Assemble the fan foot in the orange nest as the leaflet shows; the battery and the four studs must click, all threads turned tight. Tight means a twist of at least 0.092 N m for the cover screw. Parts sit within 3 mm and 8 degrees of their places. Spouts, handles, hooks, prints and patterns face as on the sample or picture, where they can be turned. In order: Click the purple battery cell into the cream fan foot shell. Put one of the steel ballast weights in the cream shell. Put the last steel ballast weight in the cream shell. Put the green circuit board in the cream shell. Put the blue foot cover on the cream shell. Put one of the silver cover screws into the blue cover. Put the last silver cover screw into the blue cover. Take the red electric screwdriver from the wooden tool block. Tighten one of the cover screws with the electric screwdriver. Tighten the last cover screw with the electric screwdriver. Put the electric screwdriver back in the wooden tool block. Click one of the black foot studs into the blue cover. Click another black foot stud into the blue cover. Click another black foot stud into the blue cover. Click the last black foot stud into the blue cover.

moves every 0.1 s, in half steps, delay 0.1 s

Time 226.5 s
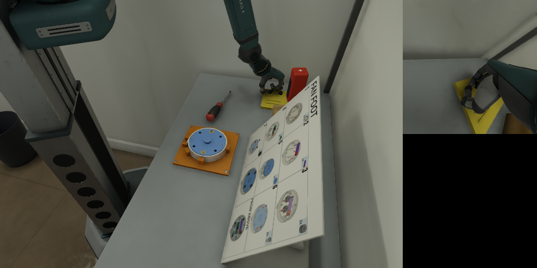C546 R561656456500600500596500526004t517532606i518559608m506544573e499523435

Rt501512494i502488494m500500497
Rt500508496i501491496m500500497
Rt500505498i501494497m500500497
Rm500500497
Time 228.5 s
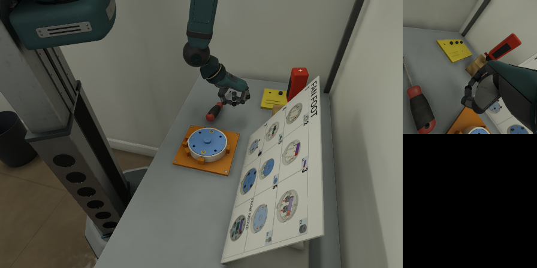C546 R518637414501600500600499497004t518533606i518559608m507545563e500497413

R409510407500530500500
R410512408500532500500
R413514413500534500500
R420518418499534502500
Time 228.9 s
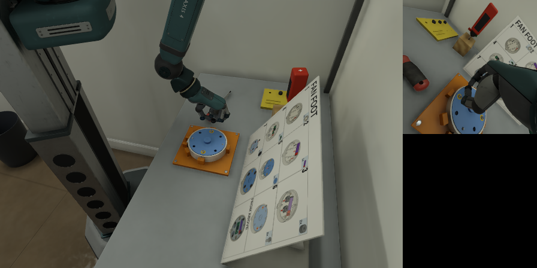C546 R497639394501600500596500472004t518533606i518559608m507545563e498504390

R432520431499530502500
R448522444499524502500
R465524464500516500500t500510495i502489493
R481524479498510499500t500506497i501492496
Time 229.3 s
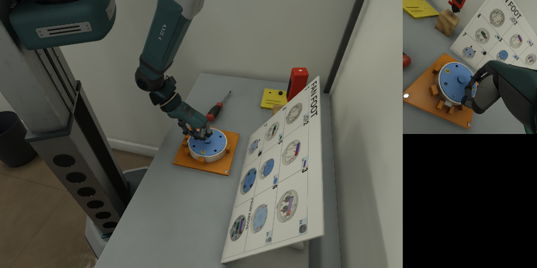C546 R487643383500600500590500456004t518533606i518559608m507545563e494510377

R490516490t500505498i501494497
hold
hold
hold
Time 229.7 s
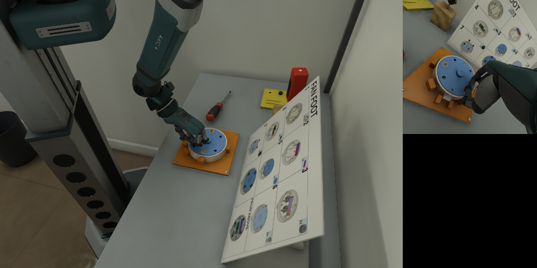C546 R485646382501600499589499454004t517533606i518559609m507545563e493514373

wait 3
R503508500
R503512500
R500514500
R499512502
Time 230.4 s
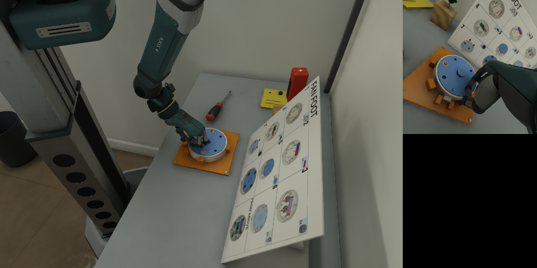C546 R486648381501600499589499454004t517533606i518559609m507545563e493516373

hold
Ri502493496
Rt501506497i502492495
Rt501508497i502490495
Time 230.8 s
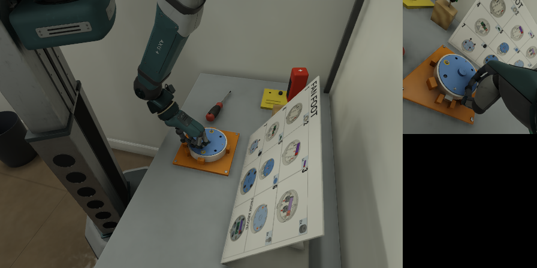C546 R485648382501600500589499454004t517533606i519559608m507545563e493517373

Rt501506498i501492496
Rt500502499i500497499
R501500498t500499500i500501500
Rt500497501i500502500
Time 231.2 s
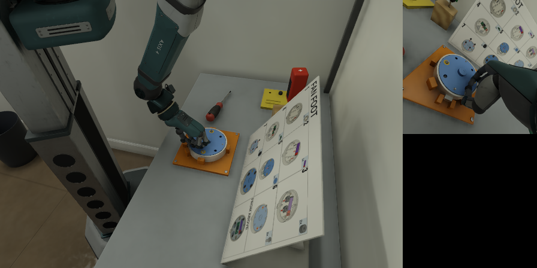C546 R485648382501600500589499454004t517533606i518560609m507545563e493516373

R500498500t500498500i500502500
R500494500
R500488500t500505500i500494500m500499512
R498490499i500494499
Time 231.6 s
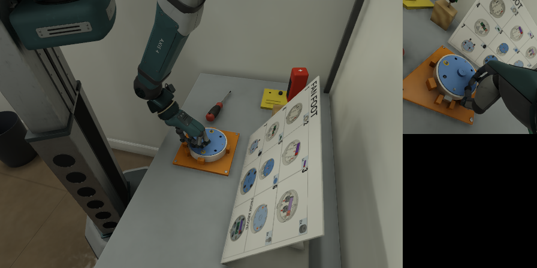C546 R486647381501600499589499454007t517531606i518561609m507545563e493516373

R497494497i500494499
R498496496500502500500t500503500i500499500
R500498497
R500502500i500501500
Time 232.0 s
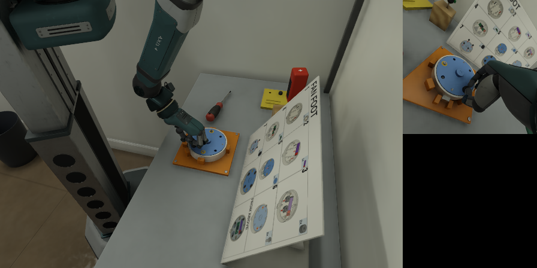C546 R485646381501600499588499453000t517537607i519556608m507544574e492514373

R502506501t500502500
R500510500t500503500
R500514500t500504500
R499518502t501504500
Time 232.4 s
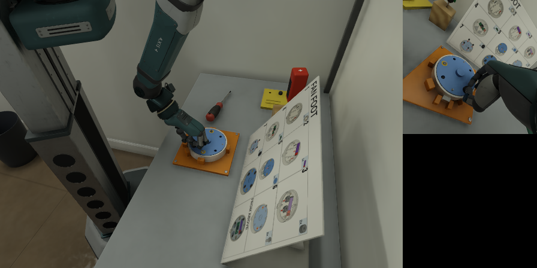C546 R486647381501600499588499453000t517541605i519555607m507544574e492515373

R499524502
R497528500t501499500i500498500m500500499
R497532500t502503498i501493498m500500497
R497530500t502507497i502490497
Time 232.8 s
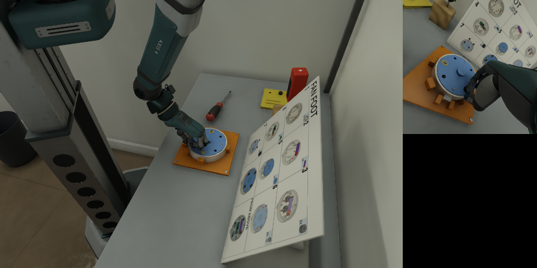C546 R486648381502600499588498453000t517543601i519555604m507544573e493517373

R497526500t502507499m500500497
R496510502t502504501i500493500m500500497
R496498502t501502502i497496502m500500497
R496498502t501501502m500500497
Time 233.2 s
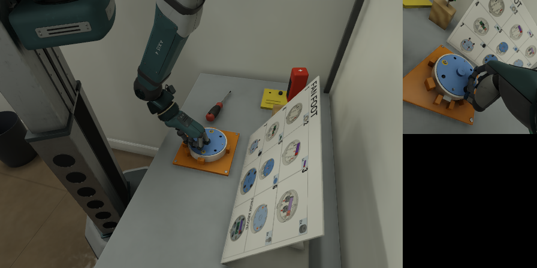C546 R486648381501600500588499453000t517543602i521554604m507544570e493517373

Rt501499502i499500501m500500497
Rt501500501i500499500m500500499
Rt501501501
Rt501502500i500498500
Ri500497499
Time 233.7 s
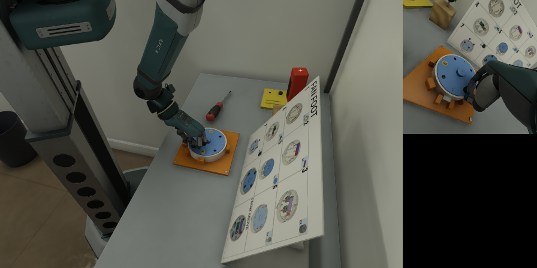C546 R485648381501600499588499453000t517543604i519554606m507544567e493516373

Rt501503500
R500500500t502503499i501496499
Rt502504499i501495498m500500499
Rt502505498
Ri501494497
Rt501505497m500500499
R502496501t501502499i501497499m500500497
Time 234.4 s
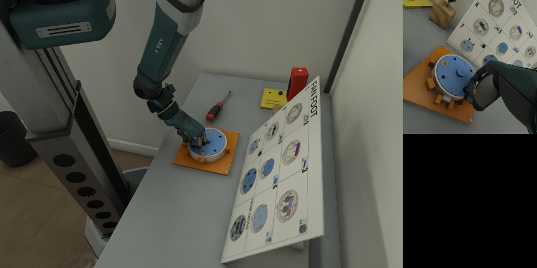C546 R485647381501600500588499453000t517543604i519553606m507544567e493516373

R505482504500498500500t501498501i500501501
R517468514500492500500t500497501
R545464537500480500500t500494501i499505500m500500502
R571470561500470500500t500490502i499509500m500499507
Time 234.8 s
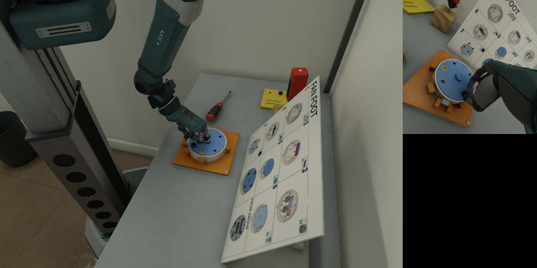C546 R489642384501600500591499459000t518540605i519555607m507544564e495509378

R593478579500464500500t500488502i498511500m500500509
R602482587500464500500m500499507
R606486592500464500500t500495500m499501504
R606492592500468500500t500499499
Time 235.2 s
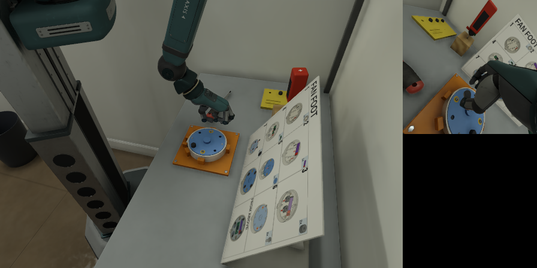C546 R509638401501600499599499483011t518528607i518566607m507543573e499500399

R607500593500472500500i500499500
R607506593501474498500m500500501
R604512594501476498500
R603516592500478500500
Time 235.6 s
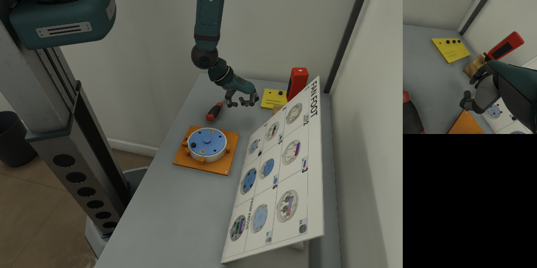C546 R531639419501600500600499503011t518529606i518565607m506543574e500499415

R604520591500480500500
R604522591500484500500
R602526590501486498500
R599528587501486498500
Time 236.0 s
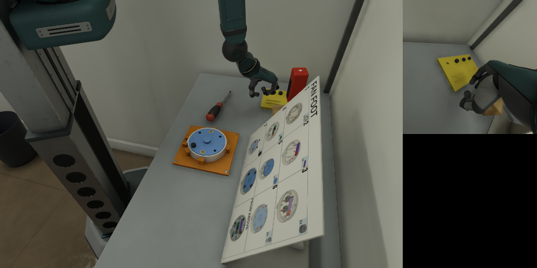C546 R550643435500600500599500514011t518529606i518565607m506543574e501504423

R589526578500488500500
R576522565500490500500
R554518547501494498500
R534512528
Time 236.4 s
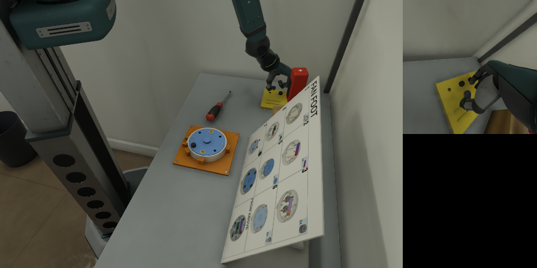C546 R567648450499600499597501522011t518529606i518565607m506543574e501516431

R515506513
hold
hold
hold
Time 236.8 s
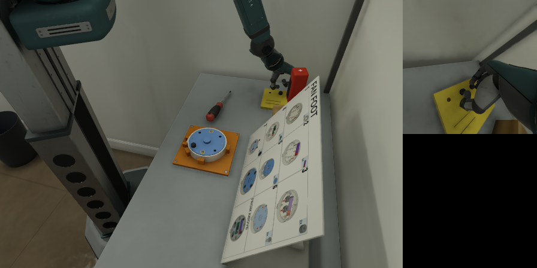C546 R570649453500600500597500523011t518529606i518565607m506543574e500520433

hold
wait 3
R500514500
R500526500500498500500
R498532499
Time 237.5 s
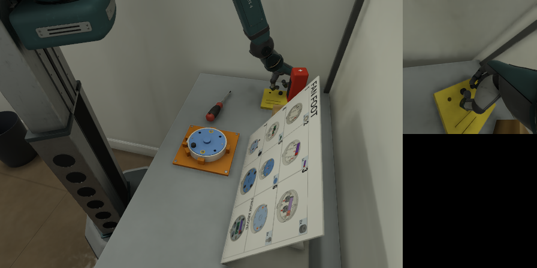C546 R570651453500600500597500523011t518529606i518565607m506543574e500521433

R501526498
R500518500500500500500
hold
R500500500
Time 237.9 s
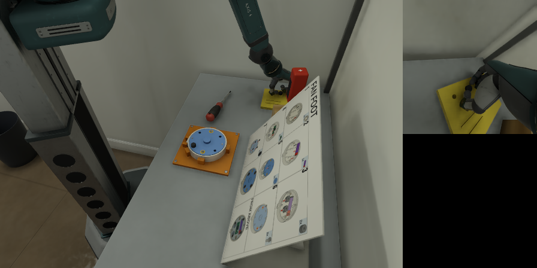C546 R570656453500600500597500523011t518529606i518565607m506543574e500527432

Rt500505500i500495500
hold
hold
Ri501495500
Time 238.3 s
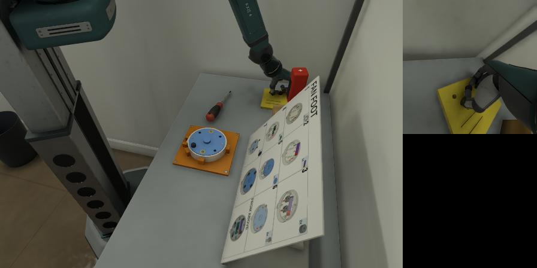C546 R570656453500600500597500523005t518533606i518561608m506543574e500527432

Rt500499500i500499500
Rt501501498i501496498m500500499
Rt501504497i501495497m500500497
Rt500503498i500496498
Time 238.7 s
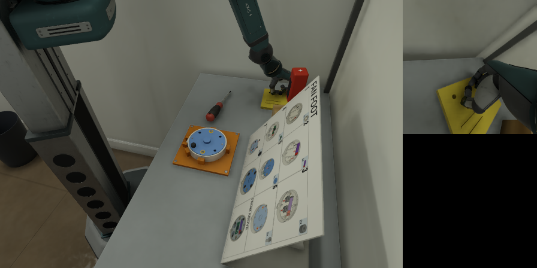C546 R570656453500600500597500523004t518533605i518559607m506543573e500527432

Rt500505499i501495498m500500497
Rt500505498i501494497m500500497
Rt500506498i501493497m500500497
Rt500507497i501492496m500500497
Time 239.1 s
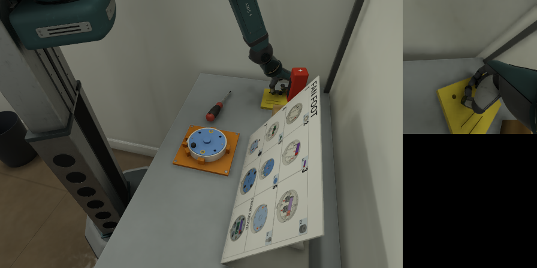C546 R570656453500600500597500523003t518533606i518560608m506544570e500527432

hold
R500498500t501508497i502491496m500501498
R497484497
R489466491t501510495i502490495m500501498
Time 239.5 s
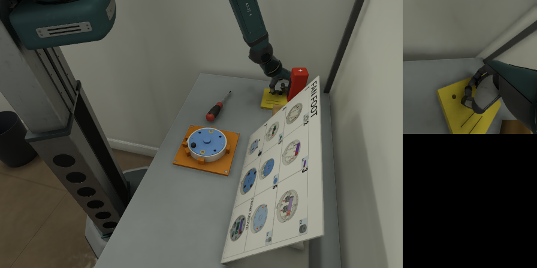C546 R570655453500600500597500523004t518533607i519559608m506544567e500525432

R462454474500502500500
R434452454500506500500t501511494i502489494m500500498
R410456436500508500500
R396462428500510500500t501513494i502488493m500500498
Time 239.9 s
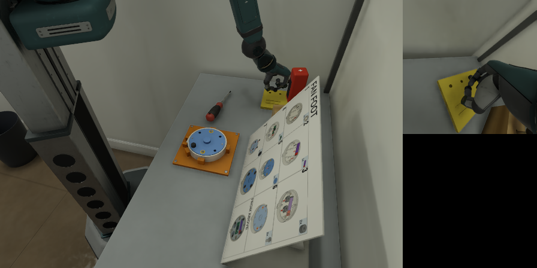C546 R558645444501600500598499520004t518533606i520559608m506545565e501510429

R391466421500512503500
R392470417500516503500
R396476409502518501500
R401482403500522500500
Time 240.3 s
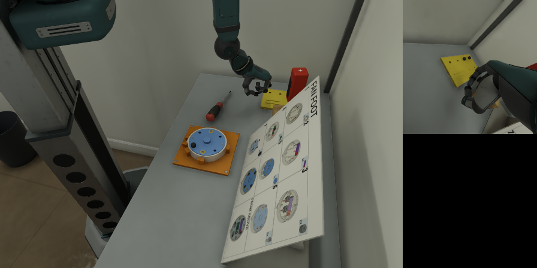C546 R536639428501600500600499510003t517533607i521559608m506545563e500498421

R406488394499524502500
R414496388499528502500
R422504381499532502500
R427510378500536500500
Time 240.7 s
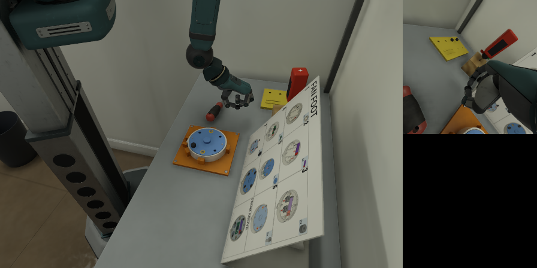C546 R519637406500600500599500490003t517533607i521559608m506545563e500497404

R433514377500538500500
R439518382500538500500t503513493i500487492m500500499
R448520400499532502500
R458522419499526502500
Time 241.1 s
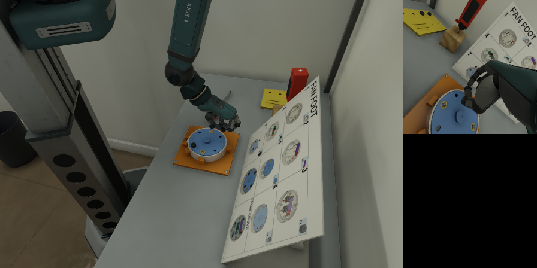C546 R506641384500600500594500465004t518533607i518559608m506545563e496502384

R473526444499518502500
R484528466
R493520484497504500500
R498508493498502499500
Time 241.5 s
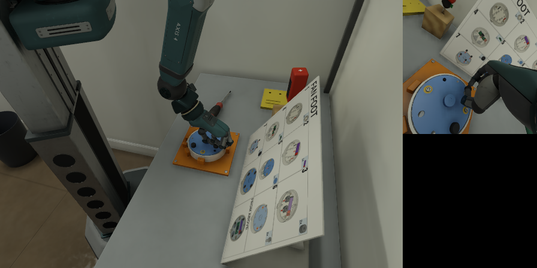C546 R503646376500600500590500457004t518533607i518559608m506545562e494507376

hold
hold
hold
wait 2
R496504499
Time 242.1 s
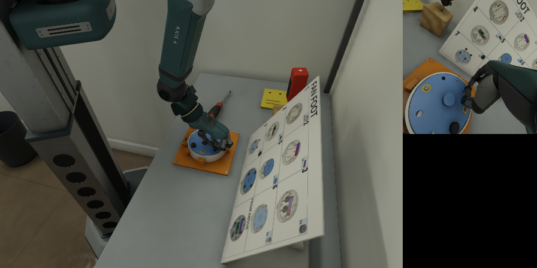C546 R502646376500600500590500457004t518533607i518559608m506545562e493507376

R493508499
R496512499
R500510500
R500506500
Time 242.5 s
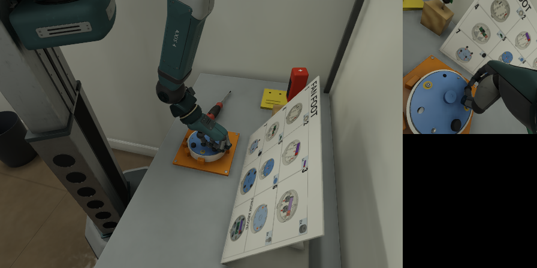C546 R502648376500600499590500457004t519533607i518559608m506545562e493509376

hold
hold
R500500500t501507497i501494497
R500498500t499500500i500499500
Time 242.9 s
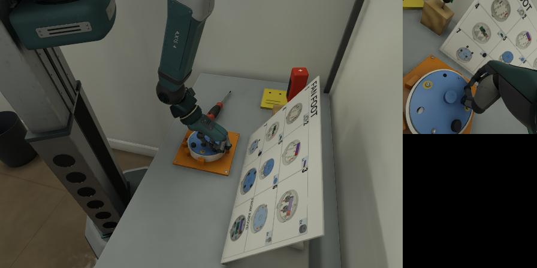C546 R502648376500600499590500457004t519533607i518559608m506545562e494509376

Rt500498500i500502500
R500496500t500497501i500503500
R500492500t501497500
R500490500t499506499i500495500m500499512
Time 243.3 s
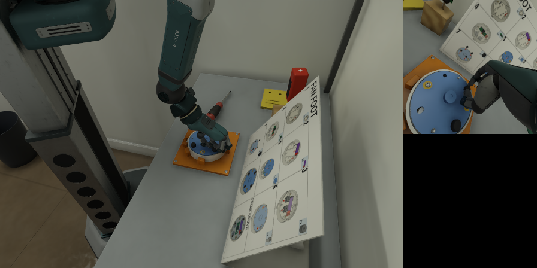C546 R502647376500600499590500457007t519531608i518561608m506545562e493509376

R498492499500502500500t499506499
R498496496
Ri501494500
Rt500501500
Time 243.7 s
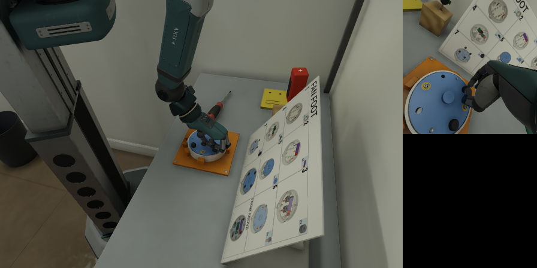C546 R501646375500600499590500456000t518536607i519555608m506543574e493508375

R500504500t500501500i501496499
R499506502t500503500i500498499
R499510502t500504500
R500512500t500505500
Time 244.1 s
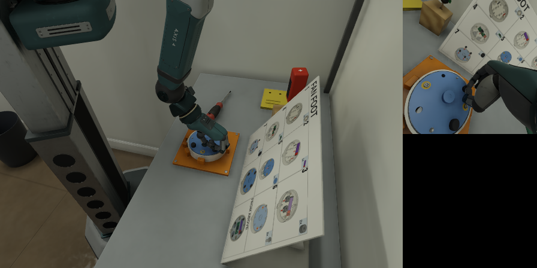C546 R501647376500600499590499456000t518539606i519551607m506544574e493509375

R500516500t500504500
R500524500t501503498i501497498m500500499
R500530500t502506496i502492496m500500497
R497532500t502510495i502489495
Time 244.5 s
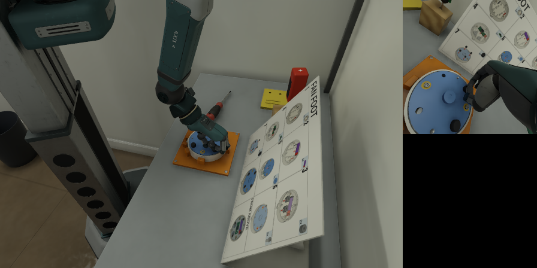C546 R502647375501600499590499456000t517541604i520551605m506544574e493509375

R497530500t502510496m500500497
R496526499m500500497
R496514499m500500497
R496502499
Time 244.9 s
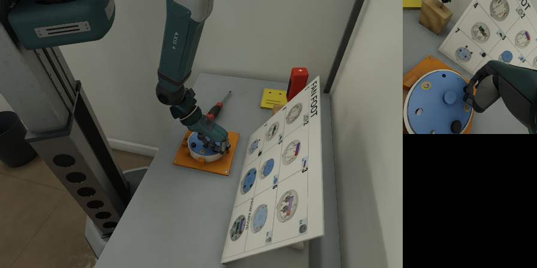C546 R502648375501600500590499456000t517540604i520551605m506544569e493510375

R496500499m500500497
Rm500500497
Rm500500497
Rt502511494m500500497
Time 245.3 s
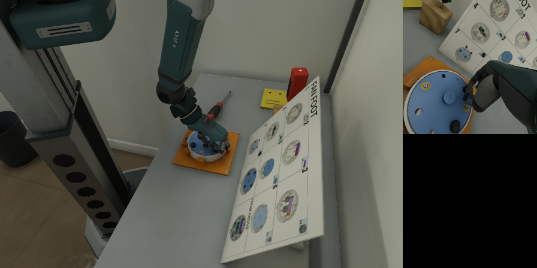C546 R502647375500600499590499456000t517540605i520550606m507544566e493509375

R497500500m500500497
R501486506500498500500m500501498
R509472515500494500500
R528466541500486500500t502506496i501496496m500500502
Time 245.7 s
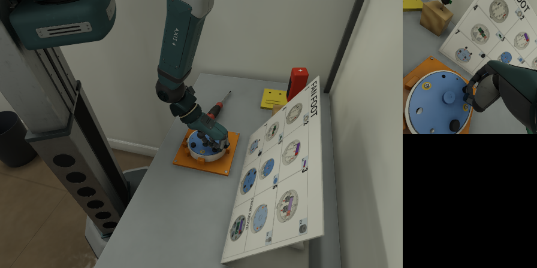C546 R502645376500600499590499457000t517540606i520550607m507544563e493508376

R547470569500476500500t501497500i499507500m500497504
R563476596502466501500t500490502i498514501m500499509
R573480609500464500500t500488503i498514502m500500508
R578486613500464500500i499509501
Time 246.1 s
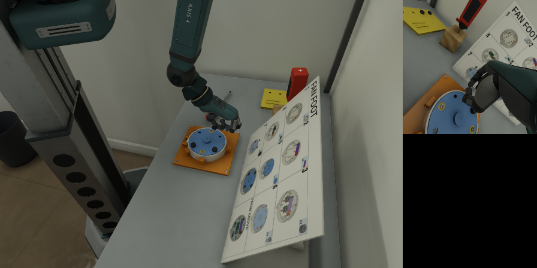C546 R514639394500600499597500478005t517533607i518562608m507543571e498499394

R583492613500466500500t500496499
R589498609502470501500m500500502
R595504604502474501500t500500499
R599510597501478498500
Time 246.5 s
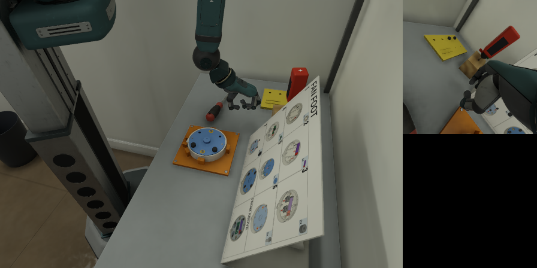C546 R531639415499600499600501499010t517529606i518565608m507543574e500498412

R603514592501480498500
R607520588501482498500
R608524583500484500500
R609526579500488500500
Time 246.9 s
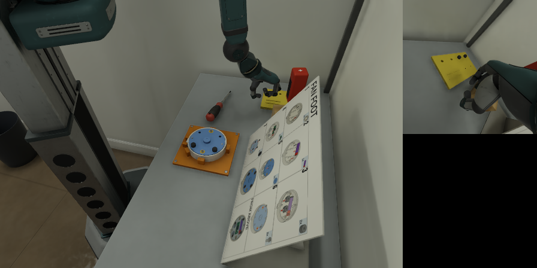C546 R550642431500600499599500511010t517529607i518565608m507543574e501502421

R608526573501490498500
R600526564501492498500
R588524554501494498500
R565520538501496498500
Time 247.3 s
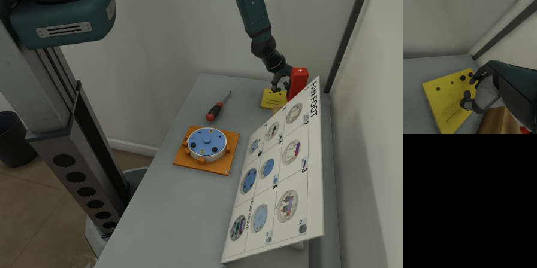C546 R574648447499600500598501519010t517529607i518565608m507543574e501520429

R542514524
R522506511500498497500
R507502504
hold
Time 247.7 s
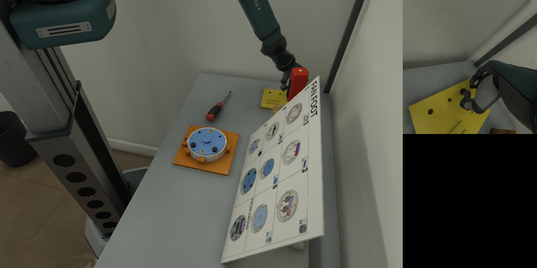C546 R580649450500600500598500521010t517529607i518565608m507543574e500526430

hold
hold
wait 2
R501514498
R501526498
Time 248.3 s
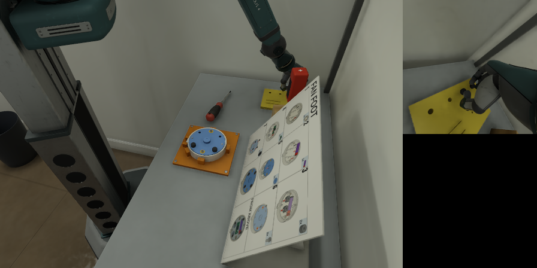C546 R579650450500600500598500521010t517529607i518565608m507543574e500526430

R500532497500502500500
R501526498
R501516498
R498506499500500500500
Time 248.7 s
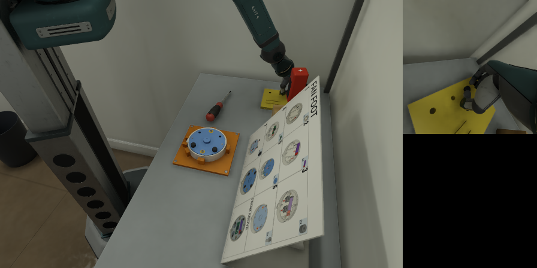C546 R580655450500600500598500520010t517529607i518565608m507543574e500532430

R500500500
Rt500505500i500495500
hold
Ri500495500
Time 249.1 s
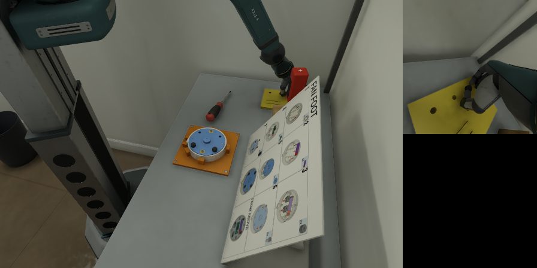C546 R580656450500600500598500520005t517532607i518562608m507543574e500533430

Rt500502500i501495500
Rt500499499i500498499
Rt501501498i501497498m500500498
Rt501503498i501496498m500500497
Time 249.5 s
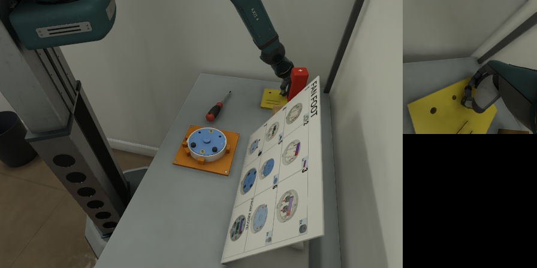C546 R580656450500600500598500520004t518532606i518559608m507543574e500533430

hold
Rm500500497
Rt500504498i501495498
Rt500505498i501494497m500500498
